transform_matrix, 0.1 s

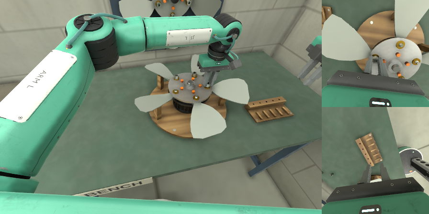R 555 -475 207, 0 1 -100, -100 -2 0, 26. L 605 -171 133, 0 0 -100, -19 98 0, 16. Base. Head 3 50. Camera 133 0 532, 64 3 -77, 5 -100 0
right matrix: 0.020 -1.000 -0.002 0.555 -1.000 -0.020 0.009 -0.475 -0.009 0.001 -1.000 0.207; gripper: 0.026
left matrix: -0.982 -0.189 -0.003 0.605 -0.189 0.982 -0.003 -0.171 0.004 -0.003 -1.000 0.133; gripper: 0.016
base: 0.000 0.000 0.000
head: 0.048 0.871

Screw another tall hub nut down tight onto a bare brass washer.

right matrix: 0.020 -1.000 -0.002 0.555 -1.000 -0.020 0.008 -0.475 -0.008 0.001 -1.000 0.207
left matrix: -0.946 0.326 0.003 0.605 0.326 0.946 -0.002 -0.170 -0.003 -0.001 -1.000 0.133; gripper: 0.000
head: 0.045 0.872
